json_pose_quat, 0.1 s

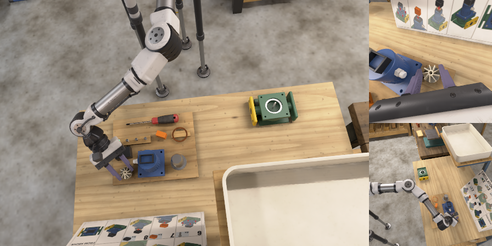R 795 -456 44, 72 15 -68, 21 -98 0, 41. Base. Camera 1072 -254 995, -34 6 -94, 43 90 -9
{"arm": {"position": [0.795, -0.456, 0.044], "rotation": [0.041, -0.911, -0.099, -0.398], "gripper": 0.041}, "base": [0.000, 0.000, 0.000]}

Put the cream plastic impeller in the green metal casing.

{"arm": {"position": [0.795, -0.456, 0.076], "rotation": [0.039, -0.912, -0.093, -0.398], "gripper": 0.001}}
